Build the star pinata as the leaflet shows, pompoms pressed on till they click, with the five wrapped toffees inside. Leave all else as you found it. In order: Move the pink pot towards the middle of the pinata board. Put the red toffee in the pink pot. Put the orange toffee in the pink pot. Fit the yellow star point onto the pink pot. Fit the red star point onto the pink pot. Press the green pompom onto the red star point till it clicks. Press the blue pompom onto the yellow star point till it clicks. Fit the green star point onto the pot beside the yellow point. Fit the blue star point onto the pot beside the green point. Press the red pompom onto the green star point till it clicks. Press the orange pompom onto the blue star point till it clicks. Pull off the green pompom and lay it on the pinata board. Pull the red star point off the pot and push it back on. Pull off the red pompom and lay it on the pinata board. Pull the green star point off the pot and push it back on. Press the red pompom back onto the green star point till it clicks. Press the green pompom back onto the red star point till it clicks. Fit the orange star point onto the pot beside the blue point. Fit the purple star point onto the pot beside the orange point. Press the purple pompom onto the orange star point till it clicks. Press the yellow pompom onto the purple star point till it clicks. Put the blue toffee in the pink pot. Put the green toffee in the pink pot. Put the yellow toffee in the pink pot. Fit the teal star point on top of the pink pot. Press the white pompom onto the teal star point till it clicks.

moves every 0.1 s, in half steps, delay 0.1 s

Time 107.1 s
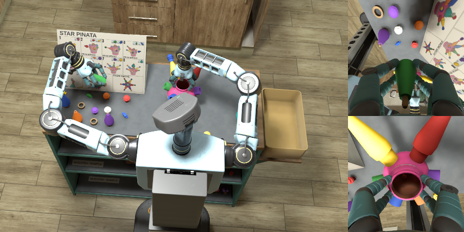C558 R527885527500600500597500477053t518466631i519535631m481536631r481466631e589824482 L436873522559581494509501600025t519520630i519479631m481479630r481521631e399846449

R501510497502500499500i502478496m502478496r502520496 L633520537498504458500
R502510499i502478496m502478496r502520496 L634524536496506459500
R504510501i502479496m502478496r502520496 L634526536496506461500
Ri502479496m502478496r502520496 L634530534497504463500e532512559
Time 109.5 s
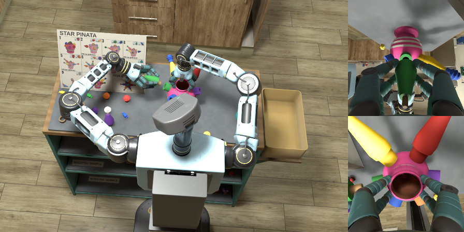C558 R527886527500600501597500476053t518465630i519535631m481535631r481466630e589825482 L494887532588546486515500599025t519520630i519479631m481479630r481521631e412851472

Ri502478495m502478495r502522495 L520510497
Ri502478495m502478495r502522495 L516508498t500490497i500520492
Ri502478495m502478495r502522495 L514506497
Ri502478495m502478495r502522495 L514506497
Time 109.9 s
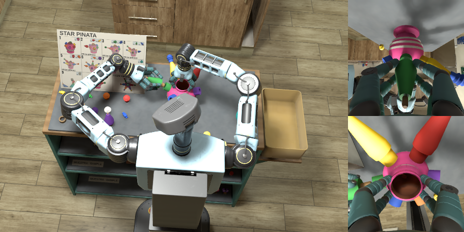C558 R527886527500600501597500476053t518465630i519535631m481535631r481466630e589825482 L498889532588546486515500599025t519520630i519479631m481479630r481521631e413852473

Ri502478495m502478495r502522495 L514506497
Ri502478495m502478495r502522495 L514506497
Ri502478495m502478495r502522495 L514506497
Ri502478496m502478496r502521496 L514506497
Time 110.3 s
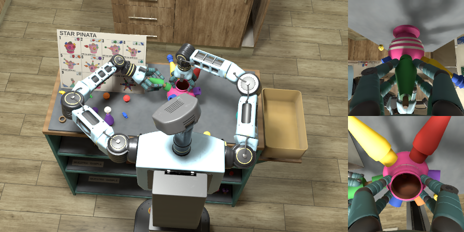C558 R527886527500600501597500476053t518465630i519535631m481535631r481466630e589825482 L499890531588546486515500599025t519520630i519479631m481479630r481521631e413852474

Ri502478496m502478496r502521496
Ri502478496m502478496r502521496
Rt500513498i502478495m502478495r502521495
Ri502478495m502478495r502521495
Ri502478495m502478495r502521495
Ri502478496m502478496r502521496
Ri502478496m502478496r502521496
Ri502478496m502478496r502521496
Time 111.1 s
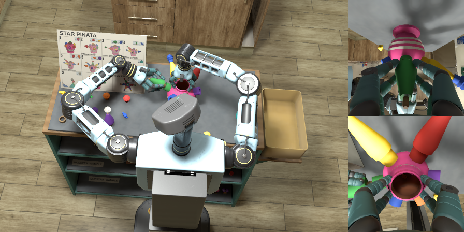C558 R527886527500600501597500477053t518466630i519535631m481535631r481466630e589825482 L500890531588546486515500599025t519520630i519479631m481479630r481521631e413852474

Ri502478496m502478496r502521496 L512506498
Ri502478496m502478496r502521496e499506503 L516508498e506496506
Ri502478496m502478496r502521496 L520510497
Ri502478496m502478496r502521496 L520510497
Ri502478496m502478496r502521496 L520510497
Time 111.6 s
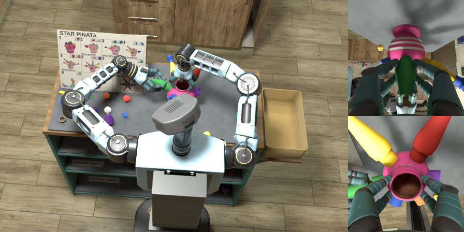C558 R527886527500600501597500477053t518466630i519535631m481535631r481466630e589825482 L501891531588546486515500599025t519520630i519479630m481479630r481521631e414852475

Ri502478495m502478496r502521496 L520508497
Ri502478495m502478496r502521496 L518508498
Ri502478496m502478496r502521496
Ri502478496m502478496r502521496 L508502499
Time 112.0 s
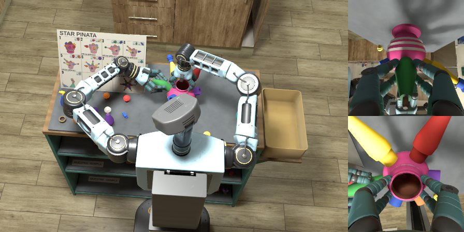C558 R527886527500600501597500477053t518466630i519535631m481535631r481466630e589825482 L503892531588546486515500599025t519520630i519479630m481479630r481521631e415852475

Ri502478496m502478496r502521496 L506502500
Ri502478495m502478496r502521496 L504500501
Ri502478495m502478496r502521496 L502500499
Ri502478495m502478496r502521496
Ri502478496m502477496r502521496
Ri502478496m502477496r502521496
Ri502478496m502478496r502521496
Ri502478496m502478496r502521496
Ri502478496m502478496r502521496
Ri502478496m502478496r502521496 Lt500495499i500510497m500510497r500490497
Ri502478496m502478496r502521496 L504502501t500499500i500499500m500499500r500499500
Ri502478496m502478496r502521496 L506502500t500502500i500498500m500498500r500502500
Ri502478496m502478496r502521496 Lt500504500i500496500m500496500r500504500
Ri502478496m502478496r502521496 L500498500t500510500i500491500m500491500r500510500
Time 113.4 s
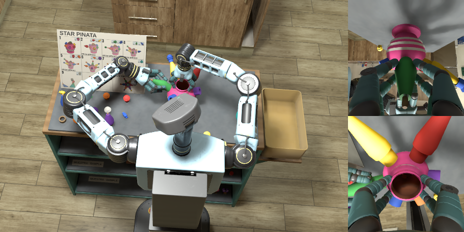C558 R527886527500600501597500477053t518466630i519535631m481535631r481466630e589825482 L503892531588546486515500599028t519521630i519477631m481477631r481522631e415852475

Ri502478496m502478496r502521496 L488492502t500512500i500490500m500490500r500511500
Ri502478496m502478496r502521496 L465482504t500507500i500493500m500493500r500508500
Ri502478496m502478496r502521496 L441468509r500503500
Ri502478496m502478496r502521496 L417458511
